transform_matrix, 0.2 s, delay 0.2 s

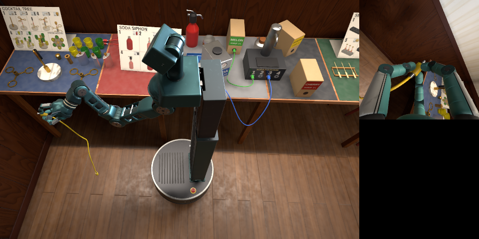R 671 -4 1151, 93 -2 -37, 14 -91 40, 14, tips 0 -17 149, 11 6 149, -14 8 149. Base. Camera 23 565 2069, -1 -49 -87, -100 3 -1
matrix: 0.344 0.136 0.929 0.671 0.417 -0.909 -0.021 -0.004 0.841 0.395 -0.369 1.151; gripper: 0.014; thumb: 0.000 -0.017 0.149; index: 0.011 0.006 0.149; middle: -0.014 0.008 0.149
base: 0.000 0.000 0.000

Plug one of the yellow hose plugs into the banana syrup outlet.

matrix: 0.344 0.136 0.929 0.670 0.417 -0.909 -0.021 -0.005 0.841 0.395 -0.369 1.179; gripper: 0.000; thumb: -0.002 0.005 0.135; index: 0.002 -0.002 0.143; middle: 0.008 -0.016 0.129
